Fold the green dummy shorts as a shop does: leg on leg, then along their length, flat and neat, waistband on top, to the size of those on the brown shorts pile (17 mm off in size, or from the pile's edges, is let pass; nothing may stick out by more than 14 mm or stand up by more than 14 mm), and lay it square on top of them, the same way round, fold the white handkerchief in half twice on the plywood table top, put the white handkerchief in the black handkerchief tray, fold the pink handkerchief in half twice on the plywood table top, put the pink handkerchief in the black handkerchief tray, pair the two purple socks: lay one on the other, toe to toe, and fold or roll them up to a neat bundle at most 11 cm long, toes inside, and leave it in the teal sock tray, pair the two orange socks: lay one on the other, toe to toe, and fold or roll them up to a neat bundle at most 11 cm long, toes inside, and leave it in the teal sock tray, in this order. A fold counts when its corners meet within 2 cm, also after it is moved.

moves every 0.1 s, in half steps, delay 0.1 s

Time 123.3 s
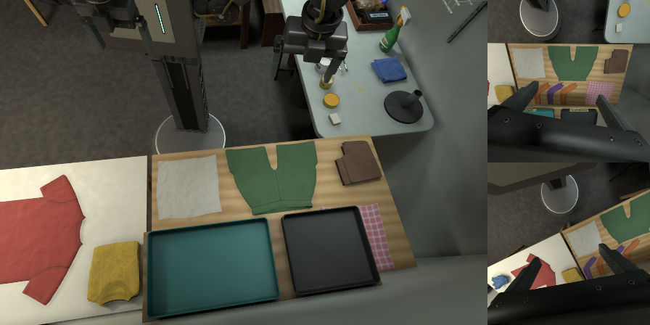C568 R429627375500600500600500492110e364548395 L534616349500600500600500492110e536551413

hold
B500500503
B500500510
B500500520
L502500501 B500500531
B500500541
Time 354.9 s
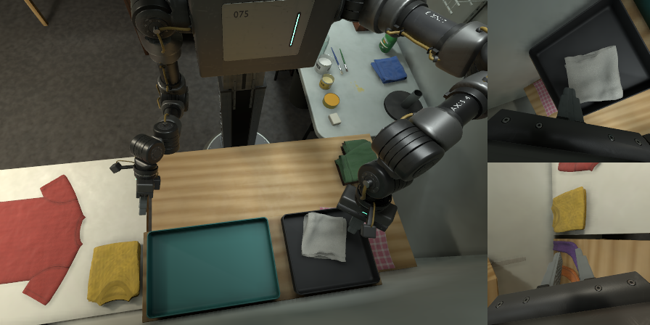C568 R425712291482571432468561573027e441704396 L575667272507594467417524551000e616585329

L502498500501466512500
L502500500501466512500
L502500500501468512500
L502500500501468512500
L502500501501468512500
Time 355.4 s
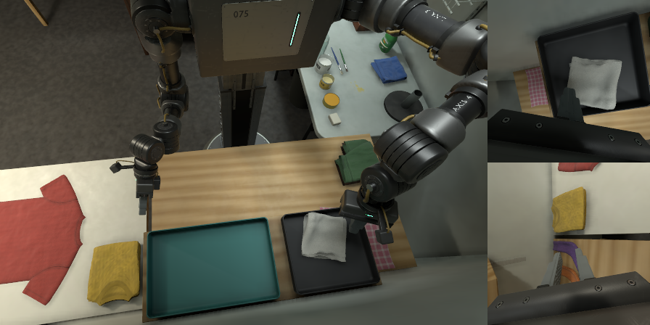C568 R425712291482571432468561573027e441704396 L575667272506595470404514525000e616584329

L502500501501468512500
L502500500501468512500e501490504
L502500500501468512500
L500498500501468510500e496490501
L502500500501466510500
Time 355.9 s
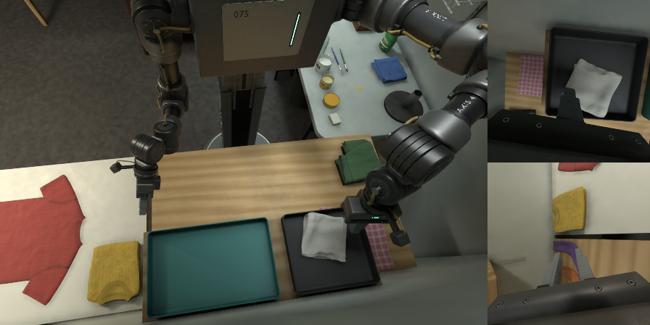C568 R425712291482571432468561573027e441704396 L576667272504596472400503497000e616584330

L502500500502466508500
L502500500504466507500e489494497
L501500498504466507500e483484496
L503500495504466507500
L501502498503466505500
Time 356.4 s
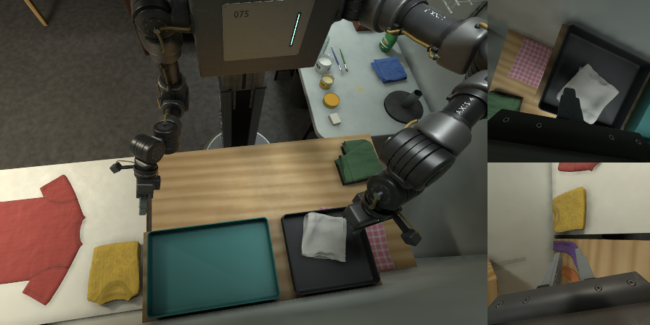C568 R425712291482571432468561573027e442704396 L576667271505597476406497467000e614583329

L501502498503466505500e484498494
L503504495504466507500e483490496
L504502493504466507500
L502502493503466505500
L502502493503466505500
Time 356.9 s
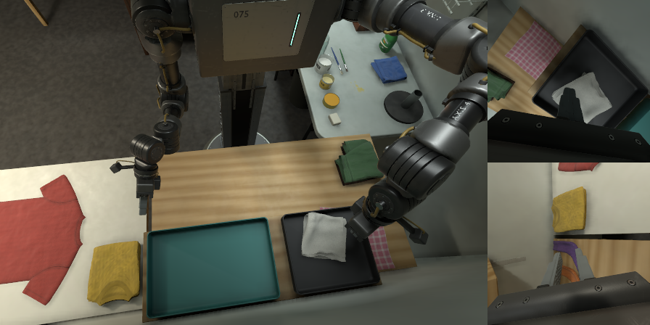C568 R425712291482571432468561573027e441704396 L577667270506598481420494440000e610582328

L504504491504466507500
L506506490504466507500
L504506491504466507500e483502492
L504504491503466505500e478494493
L504502491503466505500e482498494
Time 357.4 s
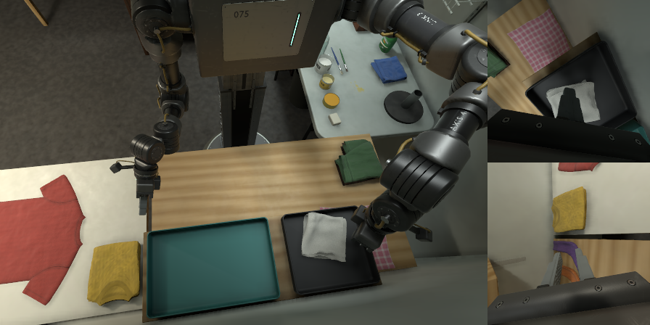C568 R425712291482571432468561573027e441704396 L578669268505599487442492419000e608584326

L504504491503466505500e485510491
L503506489504466507500e487514491
L505506488504466507500
L506506490504466507500e483506492
L504506491503466505500e482504492
